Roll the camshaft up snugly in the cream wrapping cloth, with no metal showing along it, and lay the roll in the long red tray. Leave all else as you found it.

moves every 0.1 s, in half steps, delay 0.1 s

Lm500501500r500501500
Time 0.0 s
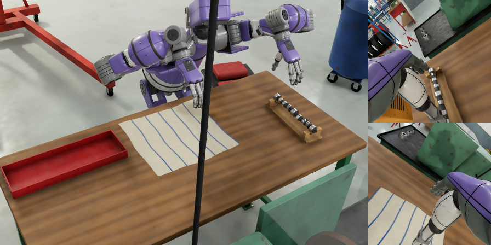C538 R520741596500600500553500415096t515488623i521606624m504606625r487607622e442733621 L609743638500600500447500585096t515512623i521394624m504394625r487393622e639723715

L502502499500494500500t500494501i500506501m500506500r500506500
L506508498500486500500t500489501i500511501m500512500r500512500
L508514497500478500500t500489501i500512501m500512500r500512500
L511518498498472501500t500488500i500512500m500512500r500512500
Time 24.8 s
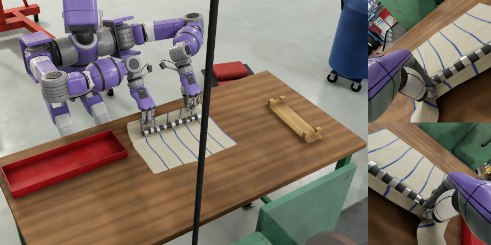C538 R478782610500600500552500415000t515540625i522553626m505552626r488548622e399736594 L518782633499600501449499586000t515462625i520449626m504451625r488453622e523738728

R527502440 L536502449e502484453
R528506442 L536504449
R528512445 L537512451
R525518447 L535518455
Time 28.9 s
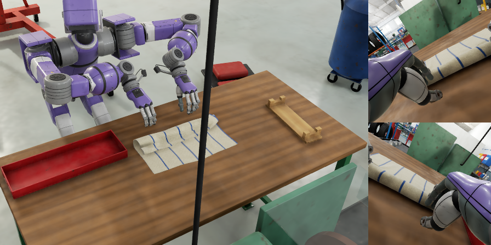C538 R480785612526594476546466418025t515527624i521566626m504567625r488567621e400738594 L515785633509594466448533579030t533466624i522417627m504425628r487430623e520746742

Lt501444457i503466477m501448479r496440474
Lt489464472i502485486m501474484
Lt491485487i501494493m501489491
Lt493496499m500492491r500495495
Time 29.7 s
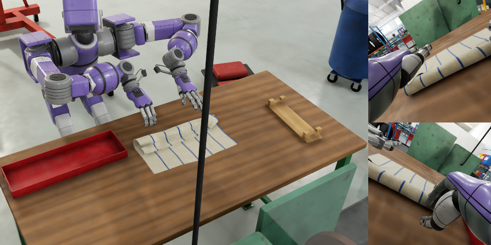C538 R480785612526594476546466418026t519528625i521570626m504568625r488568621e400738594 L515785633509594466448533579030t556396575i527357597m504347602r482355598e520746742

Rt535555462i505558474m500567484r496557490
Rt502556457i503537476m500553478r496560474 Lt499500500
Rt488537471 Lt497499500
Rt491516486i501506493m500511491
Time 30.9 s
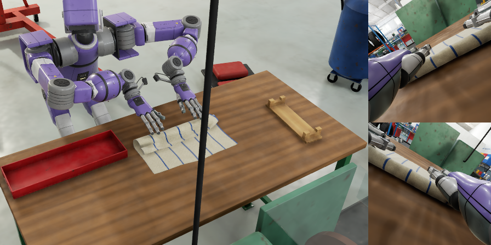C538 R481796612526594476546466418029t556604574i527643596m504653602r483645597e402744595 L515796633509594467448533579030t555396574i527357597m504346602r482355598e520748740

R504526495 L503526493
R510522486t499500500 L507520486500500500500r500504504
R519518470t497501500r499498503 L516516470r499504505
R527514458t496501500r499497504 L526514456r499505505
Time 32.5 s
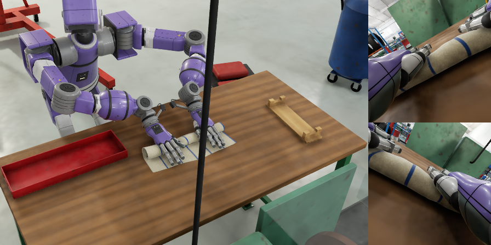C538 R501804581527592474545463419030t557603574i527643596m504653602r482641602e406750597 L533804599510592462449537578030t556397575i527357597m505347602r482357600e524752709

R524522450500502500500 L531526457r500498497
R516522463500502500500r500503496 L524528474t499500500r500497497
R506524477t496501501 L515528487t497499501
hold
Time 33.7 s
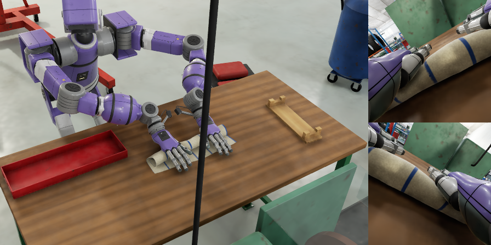C538 R507804572528592472545461420029t556604574i527643596m504653602r483645598e409752599 L538804590511592463449537578029t556396574i527357597m505347602r482353596e523752700

R498516489503502501500t496501501r500499501 L508516504
R498496489504502502500 L508496504500500500500t498499500
R494472492506502501500t497501500 L506472506503500501500
R489446502506502501500 L499444513503500501500
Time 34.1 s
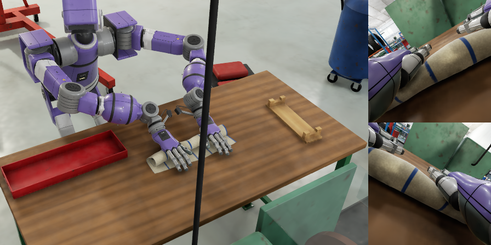C538 R507803572527592473545463419029t555604575i527643596m504653602r483645597e409751599 L539803590511593464449536578029t555396575i527357597m505347602r482353596e523751700

R480440528506500501500 L484438533t501500500e506466537
R464460553t502499500 L471462561e507478560
R454486565 L466488574501500502500t499500500
R455496562 L465498570t497499500
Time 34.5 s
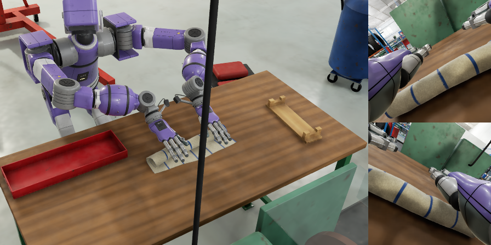C538 R502794577526593476545466417028t553605574i527643596m504653602r483645598e405744596 L536793597511593465449535578029t556396574i527357597m505347602r482353596e524746708

R460500556t501500500 L468502560
R469502543 L475502548t499500500
R479502526 L485502532t503501500
R492502513t501500500 Lt503501500
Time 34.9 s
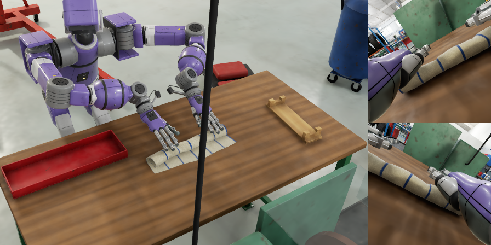C538 R494793588527593476545466417029t556604575i527643596m504653602r483645598e401742594 L530793610510593465449535578028t553395574i527357597m505347602r482353596e524747720

hold
Rt499500500 L500502500
Rt497501500
R499508503 L496508501
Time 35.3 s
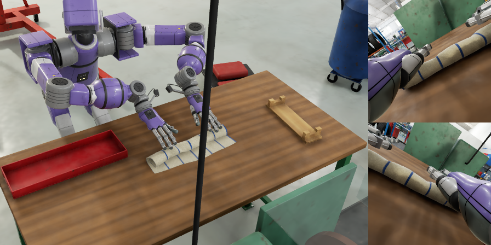C538 R493793590526593476545466417030t557603574i527643596m504653602r483645598e400742594 L529793612510593465449535579029t556396574i527357597m505347602r482353596e524747722

R498524508t499501500 L491522501
R498534511t501500500 L489532502
R498534508 L492534503
R503528501t501500500 L498528497
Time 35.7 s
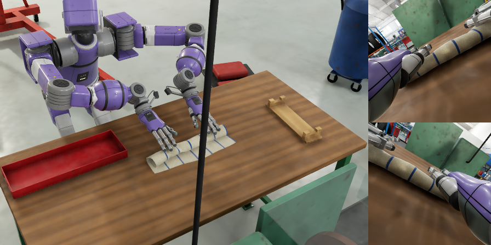C538 R493797591526594476545466417029t555604574i527643596m504653602r483645597e401744594 L527797612510593466449534579029t556396574i527357597m505347602r482353596e524749722

R507524493t502499500 L503522491
R513518479r500495506 L510522479
R521514464m501500500r499493509 L521520464r500503503
R529516454t499501500i500500501r499491510 L528518452i500500501r500504505
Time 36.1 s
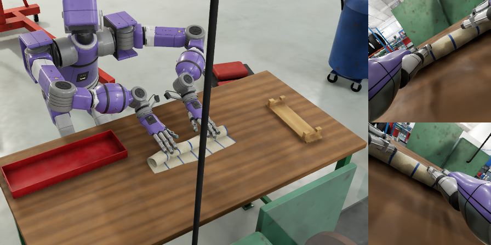C538 R495800589526593474545464418030t557603574i527644596m504654601r483650591e403747595 L528801609511593464449536578030t556396574i527356596m504347602r482350591e524751718

R531518450m500499501r499491511 L530518448r500507507
R531518450r498491511 L529516449r500508509
R531516450t501500500r498491510 L527516448r500508509
R531516450t499500500 L529514447501500502500i500500499
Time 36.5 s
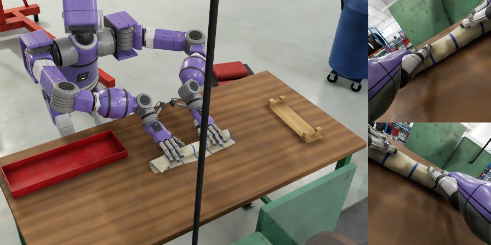C538 R501802580526593474545465418030t556604574i527644597m505653602r483647595e405748596 L534803600511593465449536578030t556396574i527356597m504347602r482354595e524752710

R530514448t499500500r499492508 L532514447r501505506
R530516448502502499500t500500501 L530514448500500500500i500500499
R532518447t498500501r499498503 L530518448500500500500r501502502
R533520449501500497500r499500501 L532522447500500500500i500500501r500499500
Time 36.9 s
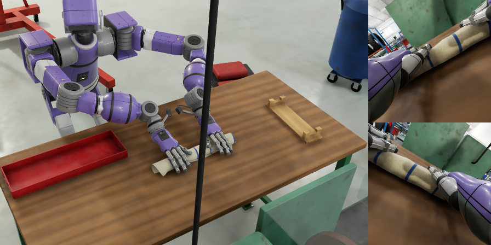C538 R507803569526593474545465418029t556604574i527644597m504653602r482640602e409751599 L540803590511593464449536578029t556396573i527356596m504347602r482359601e523753700

R532520447501500497500t501499501r499499501 L531522445500500500500t499501502r500498498
R528520452r499500500 L528522452502498499500r500498498
R521518464500502500500t501499502r499501498 L523522465502498499500t499501503r500498498
R512518475r500503497 L516522477i500500499r500498497
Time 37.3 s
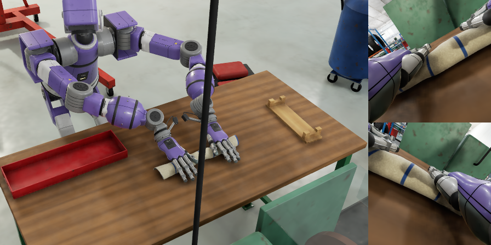C538 R514803559527592473544463418029t556604573i527644597m504653602r481641602e418754606 L546804578511592462449538577029t555396574i527356597m504347602r483357600e519754687

R506520484r501503496 Lr500498498
Rr501503497 Li500500499
Rt498500501
L506524498t499500500
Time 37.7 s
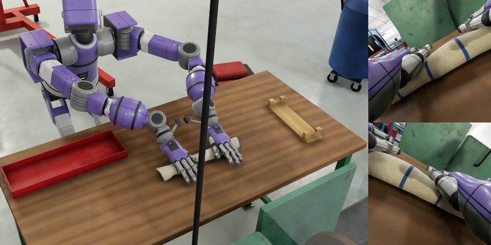C538 R515803557527592473544463418030t558603575i527644597m504653602r482644598e419755607 L547803576511592462449538577030t556397575i527357596m504347602r482355597e519754686

Rt497501500
hold
hold
hold
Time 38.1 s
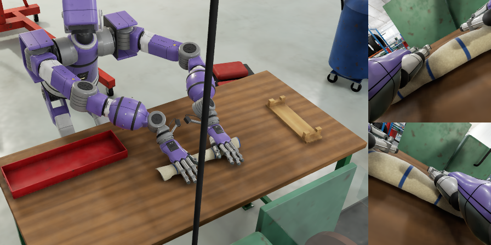C538 R515803557528592473544463418030t556604575i527644597m504653602r482645598e419755607 L548803576511592462449538577030t554396575i527357596m504347602r482355597e519754686

Lt501500500
R500520493501500502500 L503522498
R500502493t498501500 L503504498t501500500
R498476494503500505500e497492495 L506478498507500500500
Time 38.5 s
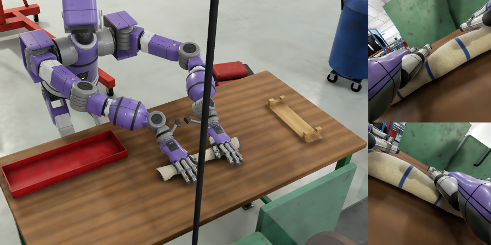C538 R515803557528592473544463418030t556604574i527644597m504653602r482645598e419755607 L547803576511592462449538577030t556396575i527357596m504347602r482355597e519754686

R496442498508500504500e491476490 L506444501509500503500
R492412506509498503500t499500500 L500408507511502505500t501500500
R485404513514498503500t501500500 L495402521511502509500
R480414516518498505500 L495412528513502515500t499499500
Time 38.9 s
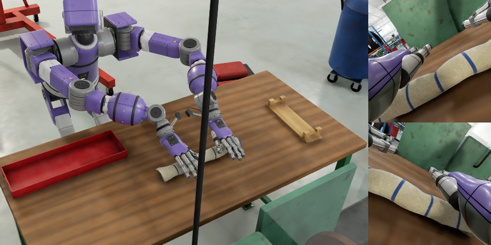C538 R514793557526594477545467417029t554605575i527644597m504653602r482645598e417750605 L548793577509594467448532579030t557397575i527357596m504347602r482355597e519746686

R481430515518498505500 L495430525512502514500t497499500e501458512
R485448513514498503500 L493446519509502510500t498499500
R490470507508498502500 L496470512504502507500
hold
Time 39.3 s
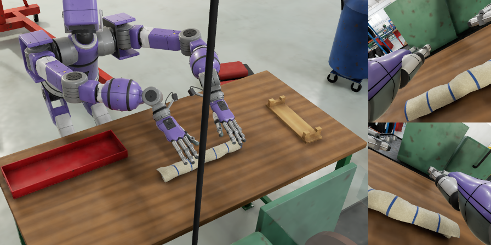C538 R510777561524596489547478414029t555604574i527644597m504653602r482645598e413741602 L546778582500597475447521582029t555396575i527357596m504347602r482355597e519737688

R500500500 L503502501501500502500t501500500
hold
L499500498t501500500
Lt499500500
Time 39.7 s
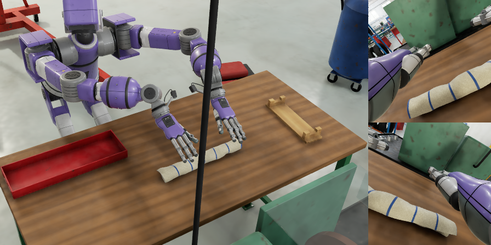C538 R510776561523597490547480414029t555604574i527644597m504653602r482645598e413740602 L546776583498597476447520582030t557396575i527357596m504347602r482355597e519737688

L500500500
hold
hold
Li500500501
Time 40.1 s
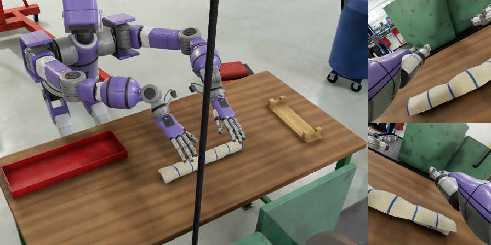C538 R510776561523597490547480414029t555604574i527644597m504653602r482645598e413740602 L546776583498597476447520582030t555396575i527357596m504347602r482355597e519737688

Lt507504502i499503504m500501501
Lt522527516i498510511m500510509r501504504
Lt517556535i496525521m500525518r502515513
Lt488581544i495532522m499530517r503521517
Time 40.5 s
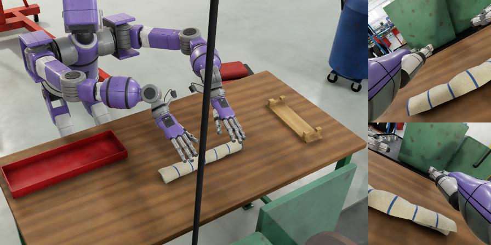C538 R510776561523597490547480414029t555604574i527644597m504653602r482645598e413740602 L546776583498597476447520582034t565403579i526360601m504350605r483356599e519737688

Lt442589533m499529513r504531518
Lt448560516i498514507m500520507
Lt464532500m500514503r502515506
Lt486512497
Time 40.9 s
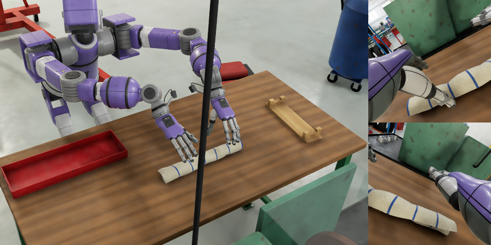C538 R510776561523597490547480414029t555604574i527644597m504653602r482645598e413740602 L546776583498597476447520582096t529500626i521392623m504386625r487388620e519737688

hold
Rt507495503i499497504m500499502
Rt522473516i497487513m500490509r501496504
Rt518443535i495473522m500476518r502488512 Lt499500500
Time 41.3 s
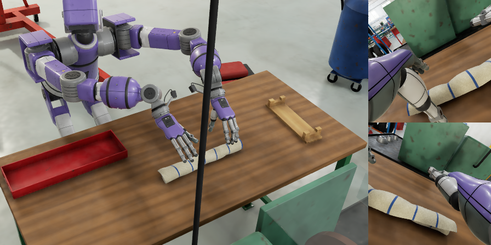C538 R510776561523597490547480414030t557603575i527643598m504653602r482645598e413740602 L546776583498597476447520582096t516512623i521394624m504393625r488393622e519737688

Rt488419545i496472520m500465518r504475519
Rt442410533i497476514m500467513r504470518
Rt448440515m500478505r503481510
Rt464468500m500490502r501487505
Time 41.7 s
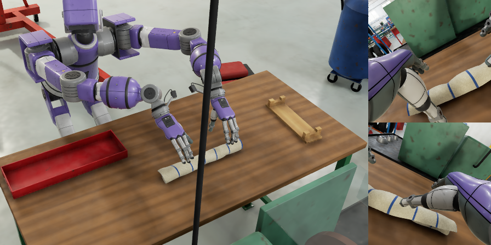C538 R510776561523597490547480414088t539507626i521609623m504613624r487616619e413740602 L546776583498597476447520582096t515512623i521394624m504393625r488393622e519737688

Rt486488497
hold
hold
R507508486500498500500t499501500i500495501m500498500r500498500 L503508486500498500500t500499501i500502501m500502500r500502500
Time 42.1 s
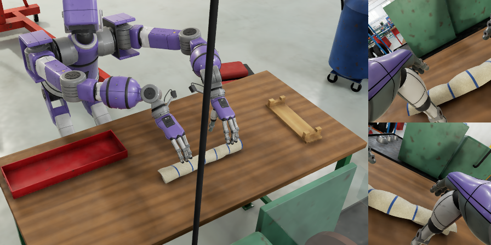C538 R510776561523597490547480414096t516488623i521606624m504607625r487608622e413740602 L546776583498597476447520582096t515512623i521394624m504393625r488393622e519737688

R511520471500496500500t499505501i500491501m500495500r500495500 L504518471500494500500t500496501i500505501m500505500r500505500
R514534464500494500500i500492501 L504534463500494500500t500496501
R514542467500494500500t500508501i500494500m499495500r500496500 L505540468500494500500t500493501i500506501m500505500r500504500
R510540479t500507500i500494500m499495500r500496500 L504540481t500494500i500506500m500505500r500504500
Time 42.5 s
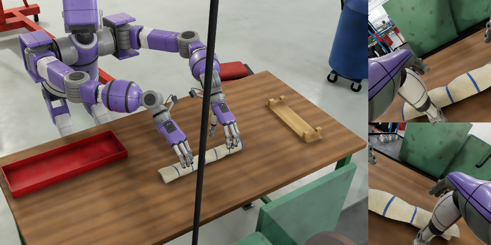C538 R512780556523597491550480416093t515492624i521598625m505603625r487603622e416743605 L547780578499597476445519581096t515509624i521399625m504398625r488398622e517739683

R505538489i500495500m500495500r500496500 L502536492t500495500m500505500r500504500
R499534496t500505500i500494500m500495500r500496500 L501532497t500496500i500504500m500505500r500504500
R499528498t500506500i500494500m500495500r500496500 L500528500t500495500i500505500m500505500r500504500
R500518500t500507500i500494500m500495500r500496500 L500518500t500495500m500505500r500504500
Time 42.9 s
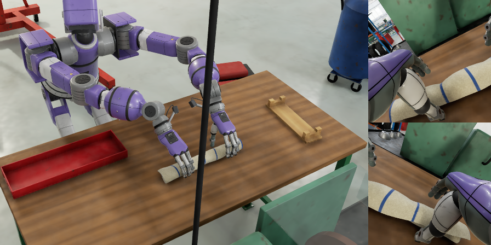C538 R513788553524597491551480416079t515500624i521591625m504597625r487598622e420747608 L547788575499597476443519580082t515502624i521405625m504404625r488402622e516743679

Rt500506500i500494500m500495500r500496500 Lt500495500i500504500m500505500r500504500
Rt500506500i500494500m500495500r500496500 Lt500495500i500505500m500505500r500504500
Rt500506500i500495500m500495500r500496500 Lt500495500m500505500r500504500
Rt500505500i500495500m500495500r500496500 Lt500495500i501505500m500505500r500504500
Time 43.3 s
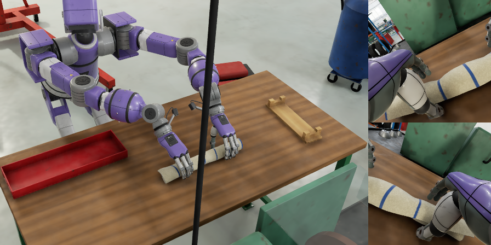C538 R513790553524597491551480416065t515506624i521583625m504590625r487593622e419748608 L547790575499597476443520580070t515496624i520411625m504410625r488408622e516744679

Rt500505500i500495500m500495500r500496500 Lt500495500i501505500m500505500r500504500
Rt500505500i500495500m500495500r500495500 Lt500496500i500505500m500505500r500504500
Rt500504500i500495500m500495500r500495500 Lt500496500i500505500m500505500r500504500
Rt500504500i500495500m500495500r500495500 Lt500496500i500505500m500505500r500504500
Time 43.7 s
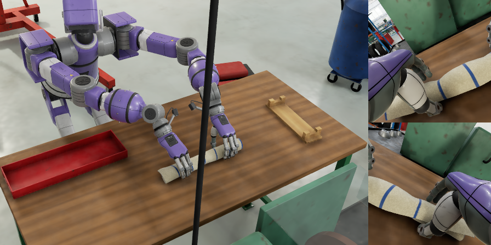C538 R513790553524597491551480416053t515512624i521576625m504584625r487588622e419748608 L547790575499597476443519580058t515490624i521418625m504416625r488413622e516744679

Rt500504500i500495500m500495500r500495500 Lt500496500i500505500m500505500r500505500
Rt500504500i500496500m500495500r500495500 Lt500496500i500505500m500505500r499505500
Rt500504500i500496500m500495500r500495500 Lt500496500i500505500m500505500r499505500
Ri500496500m500495500r500495500 Lt500496500i500505500m500505500r500505500
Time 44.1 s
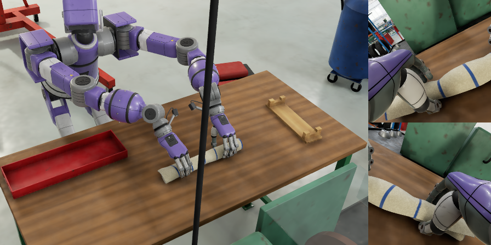C538 R513790553524597491551480416042t515517624i521570625m504578625r487581622e419749608 L547790575499597476443520580047t515485624i521424625m504423625r488418622e516744679

Rt500504500i500496500m500495500r500495500 Lt500496500i500505500m500505500r500505500
Rt500504500i500495500m500495500r500495500 Lt500496500i500505500m500505500r500505500
Rt500504500i500495500m500495500r500495500 Lt500496500i500505500m500505500r500506500
Rt500505500i500495500m500495500r500494500 Lt499496500i500505500m500505500r500506500
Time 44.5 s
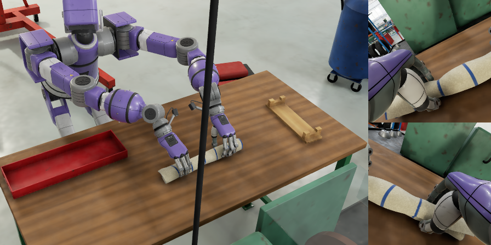C538 R513790553524597491551480416034t515520624i521565625m504571625r487575622e419749608 L547790575499597476443520580036t516481624i521430625m504429625r487425622e516744679

Ri500494500m500495500r500494500 Lt499496500i500505500m500505500r500506500
Rt500501500i500493500m500495500r500494500 Lt500495500i500506500m500506500r500506500
Ri500492499m500495500r500494500 Lt500494500i500506500m500506500r500506500
Ri500495499m500494500r500493499 Lt500493500i500506500m500507499r500506499
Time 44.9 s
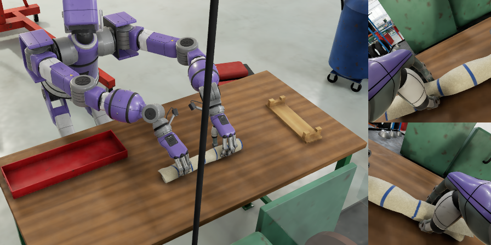C538 R513790553524597491551480416031t515518625i521563627m504566626r487569622e419748608 L547790575499597476443520580029t515478625i521437626m504433626r487432622e516744679

Rm500494500r500493499 Lt500497500i500507500m500508499r500507499
Rm500494500r500493499 Lt500497499i500508499m500508498r500507499
Rm500493499r500496499 Li500509499m500502499r501507499
Rm500492498r501499499 Li500509499r501507499
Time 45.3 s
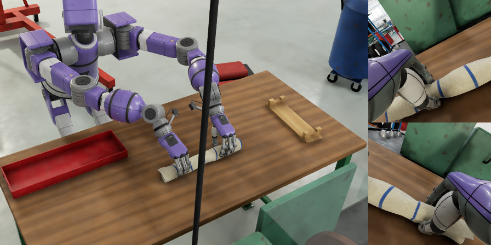C538 R513790553524597491551480416030t515515625i521560626m504561627r487565622e419748608 L547790575499597476444520580027t515482626i521441627m504438627r487436622e516744679

Rm500492498 Lm500500499r500506500
Rt501510499i500496499m500496498r500498499 Lt501487498i499507497m500505498r500511499
Rt501516497i499492497m500495497 Lt501481496i498510495m500506498r500504498
Rt502523496i499489496m500493496r500498499 Lt502476495i498513494m500507498r501506498
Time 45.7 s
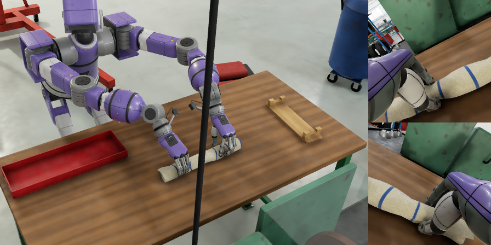C538 R513790553524597491551480416029t514515625i521559626m504558627r488565622e419748608 L547790575499597476443520580027t515483625i522444627m504439625r487440623e516744679

Rt502523496 Li499513495r501506498
Rm501493497 Lr501505498
Lr501505498
Lr501505498
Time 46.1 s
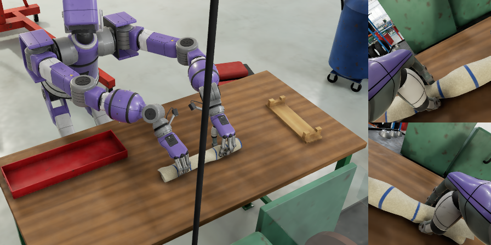C538 R513790553524597491551480416027t514516625i521558626m504558626r487565621e419749608 L547790575499597476444520580025t515482625i522444626m504440625r487441623e516744679

Ri500489496
hold
hold
Rt502519497i499491497m500494498r500499500
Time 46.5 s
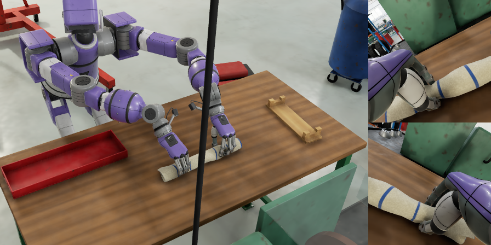C538 R513790553523597491551480416027t514516625i521558626m504558626r487565621e419749608 L547790575499597476444520580025t515482625i522444627m504441625r487441623e516744680

Rt502517497
Rt502516498i499492498m500495498
Rt502518497i499491497
Rt502519497i499490497m500494497r500498499
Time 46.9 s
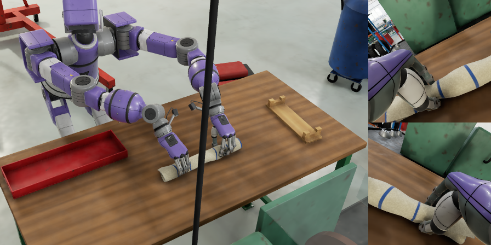C538 R513790553524597491551480416027t514516625i521559626m504558626r487565622e419748608 L547790575499597476444520580025t515482625i522444626m504441625r487441622e516744679

Rt502521496i500489496m500493497
Rt502523496i500488496
Rm500493497
hold
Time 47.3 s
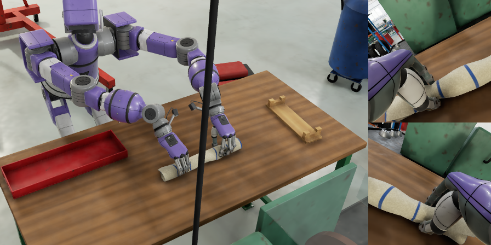C538 R513790553524597491551480416026t514516625i522558626m504558626r487565621e419749608 L547790575499597476444520580025t515482625i522444626m504441625r487442622e516744680

Rm500492497
hold
hold
hold
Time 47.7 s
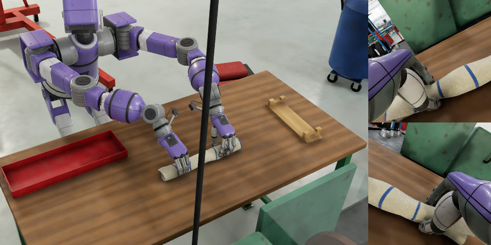C538 R513790553524597491551480416026t514516625i522558626m504558627r487565621e419748608 L547790575499597476444520580025t515482625i522444626m504441625r487442622e516744680

Ri499488496
hold
R497484499 L497482499
R492462498 L493460500e499476503
R473442496t502524496 L473440499t502476495e500462507
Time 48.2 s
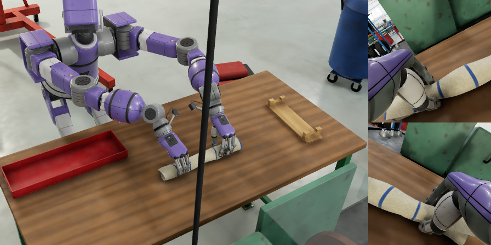C538 R513790553523597491551480416026t514517625i522557626m503558627r487565621e419748607 L547790575499597476444519580025t515482625i522444626m504441625r487442622e516744680

R447434497m501492497 L448430499e500458510
R421434493t502524495 L422432495500500500500e496456508
R405446494i499488496m501491496 L409448494e495462503
R399466493503500501500 L402468494e492470496
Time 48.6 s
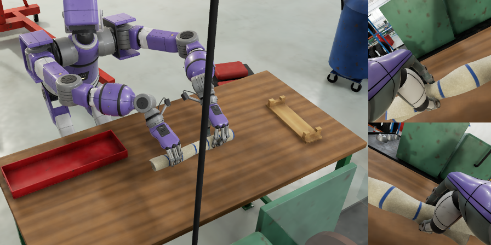C538 R503778552524597491551479416025t514517625i522557626m504558627r487565621e406741597 L537777574499597475444520580025t514482625i522444626m504442625r487442622e516735681

R395474491504500502500 L396474493504502502500e488472489
R392488493t502524495 L395488494e485478481
R392492493504500502500 L395494491505500504500e482480476
R393498492505500504500 L396498493505500504500e479484469
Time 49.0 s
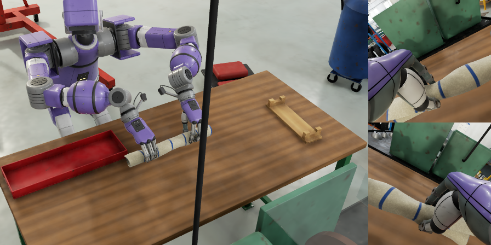C538 R479773551523597492551481416025t515517625i522557626m504558627r487565621e378739587 L513773573499597477444519581025t514482625i522444626m504442625r487442622e513729678

R393498492505500504500 L395498494e476482468
R393500492504500502500 L395500494504502502500e473486463
R393498492504500502500 L396500493505502504500e469486461
R395500491505500504500 L398500492e464486457
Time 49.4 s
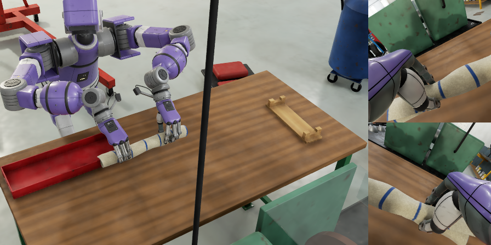C538 R459773549522597495551484416025t515517625i522557626m504558627r487565621e362739586 L494773571497598479445516582025t514482625i522444626m504442625r487442622e509727673

R392498491505500504500 L393498492504500502500e460488455
R393498492504500502500 L395498494504502502500e456490453
R395498494504500502500m500491496 L396500493505502504500e453488455
R393500492 L396500493505500504500e446490452
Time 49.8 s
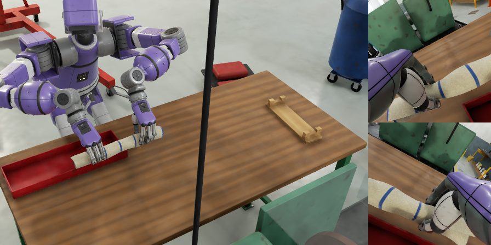C538 R437774548520598497551487415025t515517625i522557626m504558627r487565621e342741589 L472774570495598481445513583025t515482625i522444626m504442625r487442622e501725664

R395500491504500502500 L396498493504500502500e443490454
R393500492505500504500i498487495 L393500492504502502500e439492457
R393498492 L395500494504502502500e435494457
R402498494502500503500 L403500493504500502500e435498462
